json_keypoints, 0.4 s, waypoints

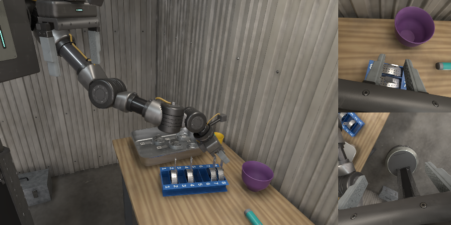R 457 19 495, 0 0 -100, 0 -100 0, 110. L 774 350 123, 55 33 -77, 51 -86 0, 36. Camera 816 -342 616, -32 84 -44, 92 38 4
{"right": {"points": [457.0, 19.5, 615.0, 457.0, 84.4, 494.9, 457.0, -45.6, 495.1]}, "left": {"points": [707.4, 311.1, 214.5, 787.9, 326.2, 122.5, 759.5, 374.3, 122.5]}}

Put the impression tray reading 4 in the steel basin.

{"right": {"points": [456.7, 19.0, 615.1, 456.7, 83.9, 495.0, 456.7, -46.1, 495.1]}, "left": {"points": [706.8, 310.7, 213.7, 778.6, 341.7, 122.1, 768.4, 358.9, 122.1]}}
